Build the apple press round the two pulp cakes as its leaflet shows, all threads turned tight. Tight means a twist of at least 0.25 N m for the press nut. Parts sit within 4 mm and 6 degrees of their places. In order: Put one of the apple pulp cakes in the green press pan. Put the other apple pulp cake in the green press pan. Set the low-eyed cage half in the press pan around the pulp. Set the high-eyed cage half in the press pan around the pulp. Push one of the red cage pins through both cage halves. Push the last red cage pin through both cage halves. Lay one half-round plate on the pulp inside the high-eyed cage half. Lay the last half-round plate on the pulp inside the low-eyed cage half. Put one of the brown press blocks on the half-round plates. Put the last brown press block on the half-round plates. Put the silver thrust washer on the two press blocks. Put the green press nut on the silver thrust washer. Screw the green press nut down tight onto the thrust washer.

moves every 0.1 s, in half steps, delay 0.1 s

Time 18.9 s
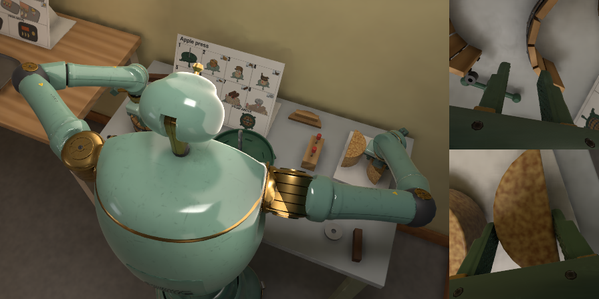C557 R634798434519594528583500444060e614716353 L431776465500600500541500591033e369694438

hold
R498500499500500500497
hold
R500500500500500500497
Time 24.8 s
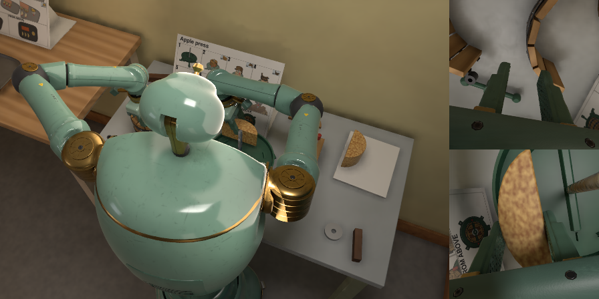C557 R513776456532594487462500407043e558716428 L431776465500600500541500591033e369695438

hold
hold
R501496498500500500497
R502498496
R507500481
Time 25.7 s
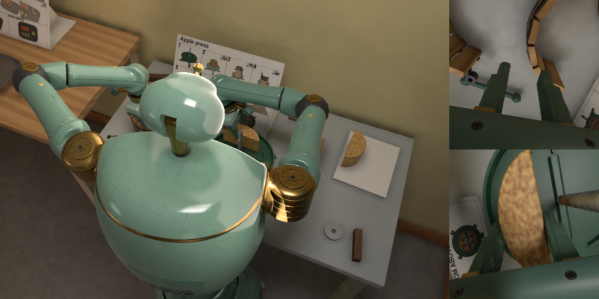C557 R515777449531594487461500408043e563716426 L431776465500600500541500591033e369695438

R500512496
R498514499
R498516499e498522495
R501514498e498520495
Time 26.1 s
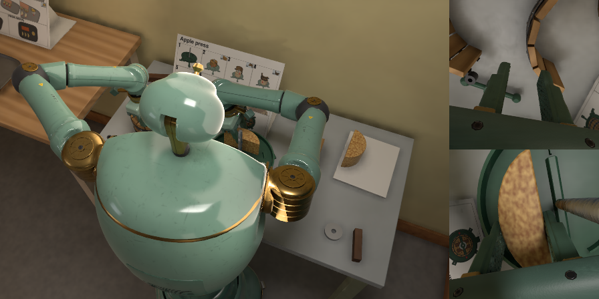C557 R515781449531594487461500408043e562720426 L431776465500600500541500591033e369695438

R501508498
R500504500
hold
hold
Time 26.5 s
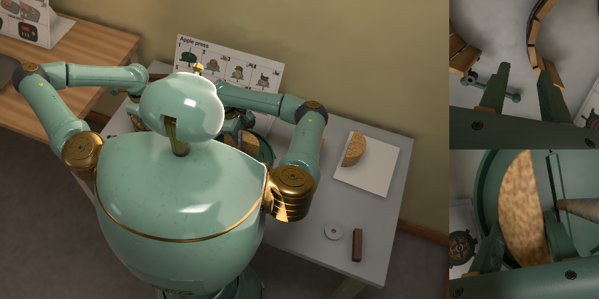C557 R515783449532594487461500408043e562721425 L431776465500600500541500591033e369695438

hold
R501498498500500500517
hold
hold
hold
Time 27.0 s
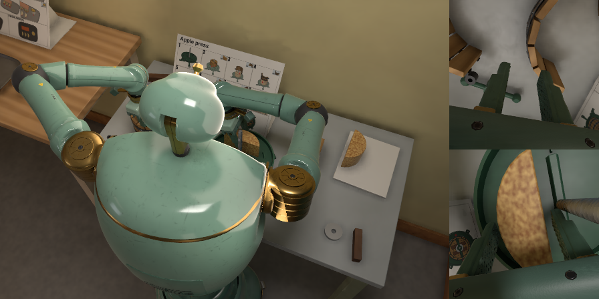C557 R515783449532594487461500408060e562721425 L431776465500600500541500591033e369695438

R493500501
R481498507
R473498509
R471498510
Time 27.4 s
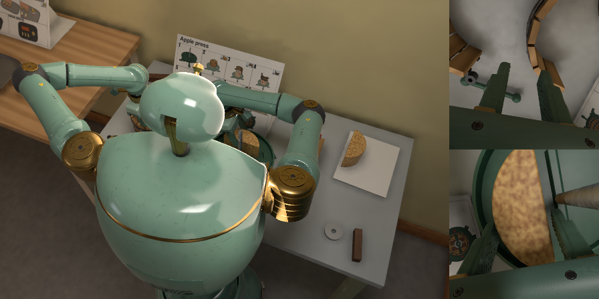C557 R511783450532594487461500408060e558721426 L431776465500600500541500591033e369695438

R479498501
R493498488
R501498480
R501500479
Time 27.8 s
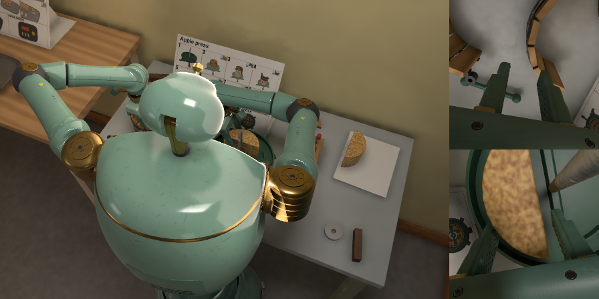C557 R509782449532594487461500408060e557720427 L431776465500600500541500591033e369695438

R501500483
hold
hold
hold
R499464497
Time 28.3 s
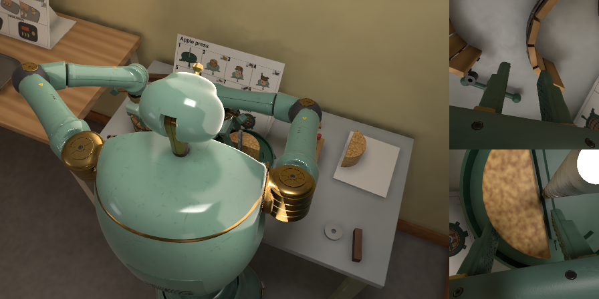C557 R509783447532594487461500408060e558720427 L431776465500600500541500591033e369695438

R499424497
R500394500e509416513
R502376501e509404509
R509368500499498502500e513396502
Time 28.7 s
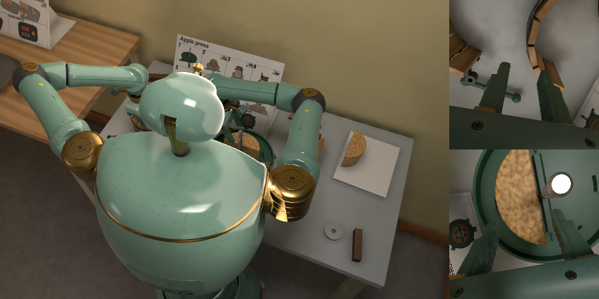C557 R509765447531594487461500408060e560703429 L431776465500600500541500591033e369695438

R521374501500492504500e527404491
R558404503502478510500e567438472
R594440507503464517500e607476452
R614486508503456521500e622534439
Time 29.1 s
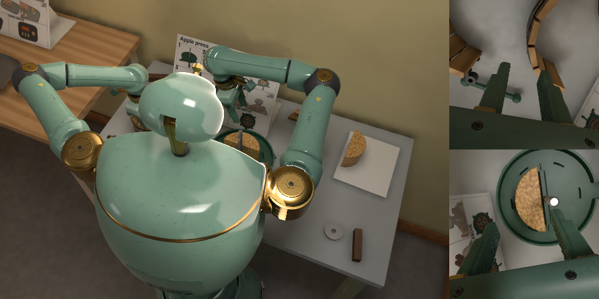C557 R518742448527596492473500404060e574690423 L431776465500600500541500591033e369694438

R619522506502452523500e623584424
R619540506500452522500e606604413
R617546505499452521500
R618548503498452519500
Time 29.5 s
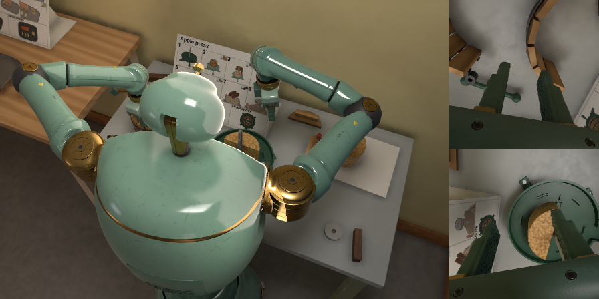C557 R543747449509600500509499400060e597710404 L431776465500600500541500591033e369695438

R619546501498452514500
R623548503501454503500e529560425
R625548507505454489500e518556435
R625548507510452483500e509554440
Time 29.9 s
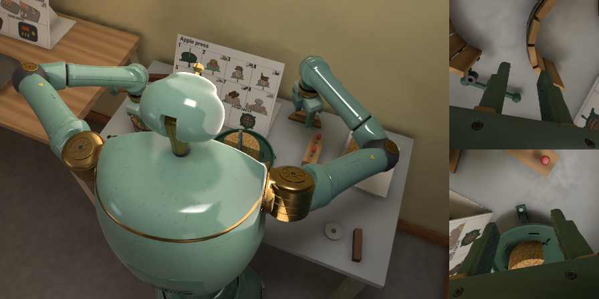C557 R570757450502600502543501410060e604724387 L431776465500600500541500591033e369695438

R624546509514452480500e505556438
R626546509517454479500e498556439
R626548509518454480500
R620554509519454483500
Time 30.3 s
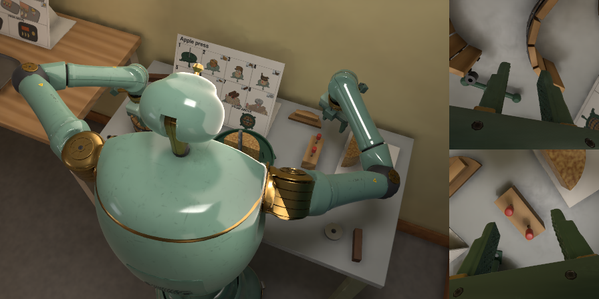C557 R597767451512598514573501431060e604735374 L431776465500600500541500591033e369694438

R611558509519458484500
R582556508515470487500
R548548505511482492500
R521528503506492496500
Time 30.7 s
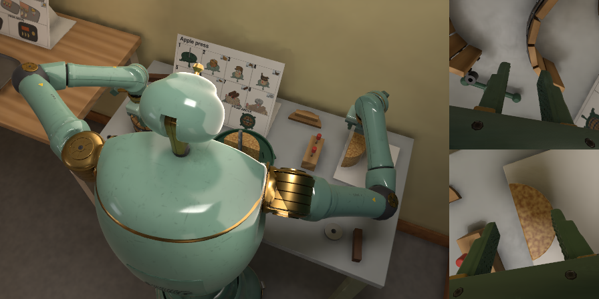C557 R618780452515595528589500454060e603741366 L431776465500600500541500591033e369695438

hold
hold
R498500499
R499502497500500500506
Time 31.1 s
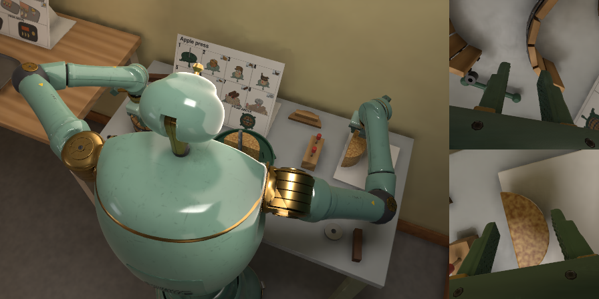C557 R620782453515594530590500455060e603741365 L431776465500600500541500591033e369695438

R493514488
R485526475e496514471
R486532473
R489532481
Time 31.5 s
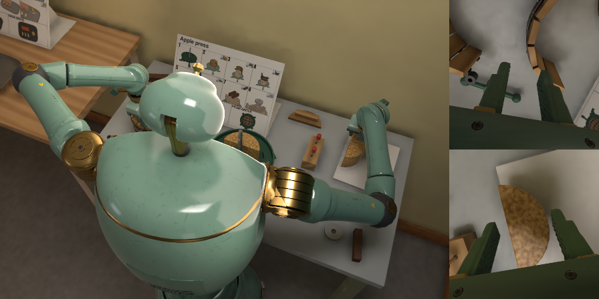C557 R618786449515594530590500456064e602743361 L431776465500600500541500591033e369695438

R494524490500498500500
R496520498
R500524500
R500532500
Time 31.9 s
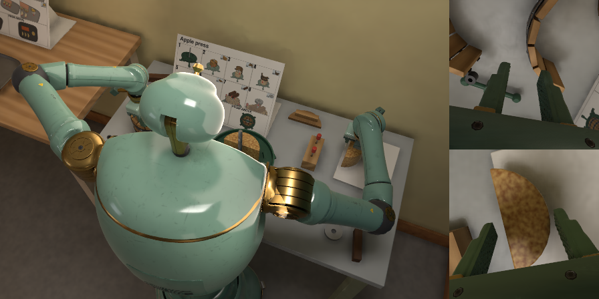C557 R616791448515594530590500456066e601745359 L431776465500600500541500591033e369695438

R501532498
R498526499
R498516499
hold
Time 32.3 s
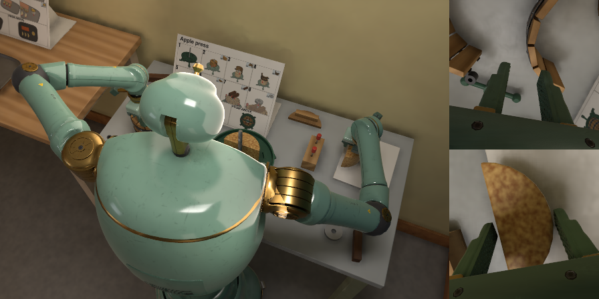C557 R616798448515594530590500456066e599747359 L431776465500600500541500591033e369695438

hold
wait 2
R500498500500500500497
hold
hold
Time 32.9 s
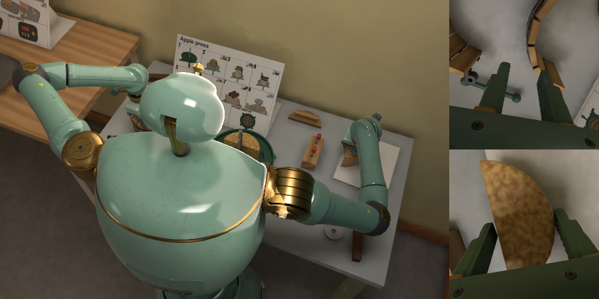C557 R616798448515594530590500456063e599747359 L431776465500600500541500591033e369695438

R501500498500500500497
hold
R500498500500500500497
hold
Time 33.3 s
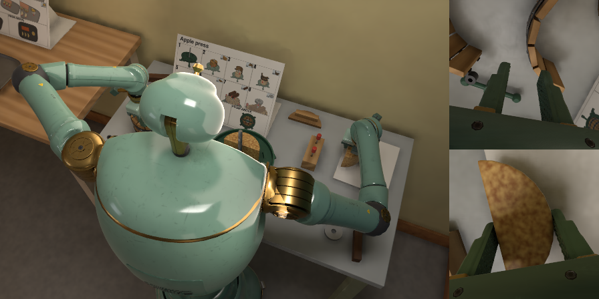C557 R617798448515594530590500456057e599747359 L431776465500600500541500591033e369695438

R498500499500500500497
hold
R498500499500500500497
hold
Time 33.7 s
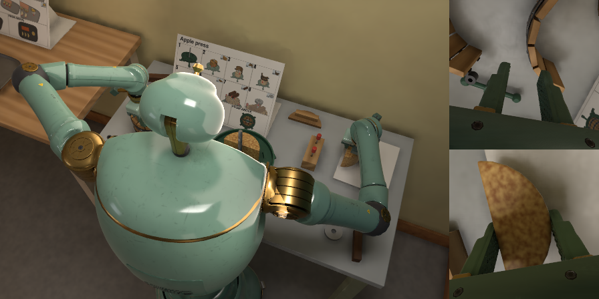C557 R616798448515594530590500456054e599747359 L431776465500600500541500591033e369695438

R500500500500500500497
R500500500500500500497
R500500500500500500497
R500500500500500500497
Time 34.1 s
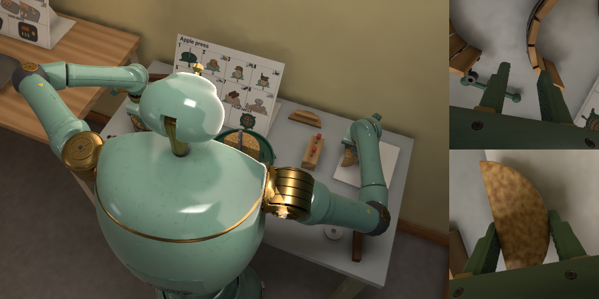C557 R616798448515594530590500456051e599747359 L431776465500600500541500591033e369695438

R500500500500500500497
R500500500500500500497
R500500500500500500497
R500500500500500500497
R500500500500500500497
R500500500500500500497
R501500498500500500497
R501500498500500500497
R500500500500500500497
